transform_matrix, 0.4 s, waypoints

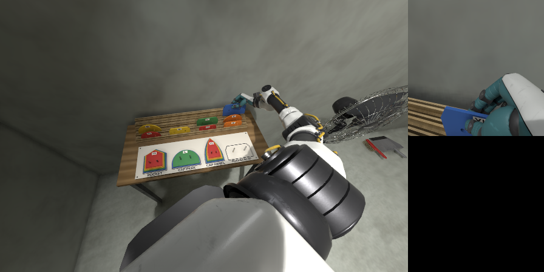R 460 -586 130, 41 58 -70, 88 -44 15, 0, tips 17 40 123, 21 54 126, 5 52 125, -13 50 121, -27 51 109. Base. Head -37 55. Camera 51 -51 727, 46 -34 -82, -60 -80 0
matrix: 0.225 0.884 0.410 0.460 0.684 -0.443 0.580 -0.586 0.694 0.150 -0.704 0.130; gripper: 0.000; thumb: 0.017 0.040 0.123; index: 0.021 0.054 0.126; middle: 0.005 0.052 0.125; ring: -0.013 0.050 0.121; little: -0.027 0.051 0.109
base: 0.000 0.000 0.000
head: -0.645 0.953

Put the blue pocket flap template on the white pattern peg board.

matrix: 0.421 0.859 0.291 0.442 0.588 -0.503 0.634 -0.617 0.691 -0.096 -0.717 0.189; thumb: 0.021 0.079 0.100; index: 0.019 0.030 0.113; middle: 0.005 0.041 0.119; ring: -0.012 0.047 0.119; little: -0.027 0.050 0.109
